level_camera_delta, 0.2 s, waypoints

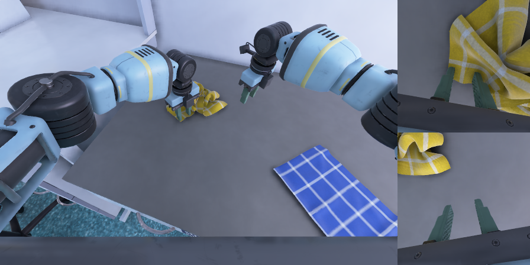R 174 434 468, -7 100 7, 74 0 68, 38. L -57 501 443, -2 100 2, 77 0 63, 31. Base. Head 0 54. Camera 1265, 0 81 58, 100 0 0

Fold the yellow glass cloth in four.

R500500500500500500499 L499504499500500500495
